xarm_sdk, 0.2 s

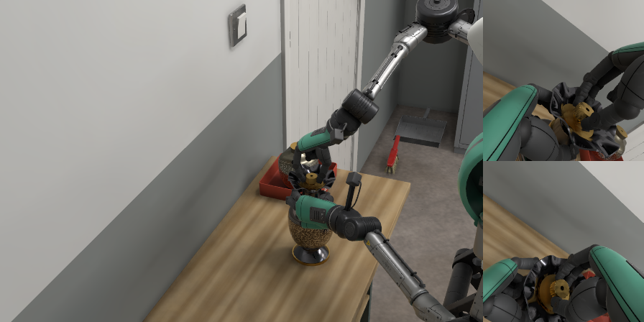R 475 -50 234, -1 2 -100, 100 -1 -1, 20, tips 15 29 124, 24 65 125, 6 63 125, -10 43 55, -22 41 51. L 475 -45 189, 34 -89 -31, -94 -35 -2, 39, tips 15 -19 124, 24 -71 126, 7 -74 125, -10 -43 56, -22 -42 51. Base. Camera 37 1178 1094, 38 -76 -53, -90 -42 -5
right.set_servo_cartesian([474.6, -49.7, 234.1, -179.5, -1.0, 89.6])
right.set_gripper_position(173)
right.move_thumb(14.9, 29.1, 123.9)
right.move_index(23.6, 64.7, 124.9)
right.move_middle(6.0, 62.7, 124.6)
right.move_ring(-10.0, 43.3, 55.5)
right.move_little(-21.9, 41.4, 51.1)
left.set_servo_cartesian([475.1, -44.7, 188.7, -176.7, -72.0, -72.7])
left.set_gripper_position(344)
left.move_thumb(15.0, -18.9, 124.3)
left.move_index(23.7, -71.5, 125.5)
left.move_middle(6.7, -73.9, 124.9)
left.move_ring(-10.3, -43.3, 55.9)
left.move_little(-22.1, -41.9, 50.6)
base.move(0.0, 0.0, 0.0)

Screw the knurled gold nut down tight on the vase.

right.set_servo_cartesian([475.7, -49.3, 233.8, -179.5, -0.5, 61.6])
right.set_gripper_position(39)
right.move_thumb(17.5, 41.8, 120.1)
right.move_index(23.3, 59.2, 123.7)
right.move_middle(5.5, 57.9, 123.1)
right.move_ring(-10.1, 43.6, 55.3)
right.move_little(-21.1, 40.6, 51.7)
left.set_servo_cartesian([475.3, -44.4, 183.2, -177.7, -71.5, -71.7])
left.set_gripper_position(212)
left.move_thumb(13.5, -47.9, 116.3)
left.move_index(22.2, -59.3, 122.4)
left.move_middle(5.7, -58.9, 120.1)
left.move_ring(-10.7, -42.8, 55.7)
left.move_little(-21.4, -41.1, 51.3)
base.move(-0.1, -0.2, 0.0)
